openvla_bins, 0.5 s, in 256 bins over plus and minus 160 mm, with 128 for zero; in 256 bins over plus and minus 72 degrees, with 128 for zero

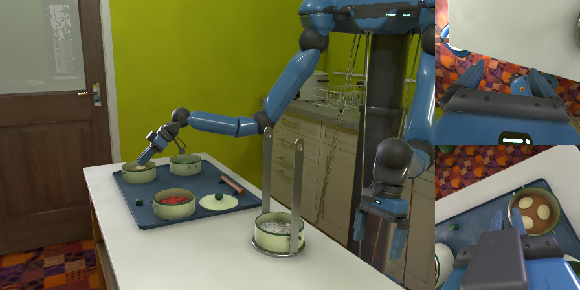R -287 59 1422, -68 73 7, -18 -26 95, 22. L 383 239 904, -12 98 15, -49 -19 85, 94. Base. Camera 533, 0 -96 -27

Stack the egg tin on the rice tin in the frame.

127 128 129 128 128 128 60 128 128 128 128 128 128 255 128 128 128
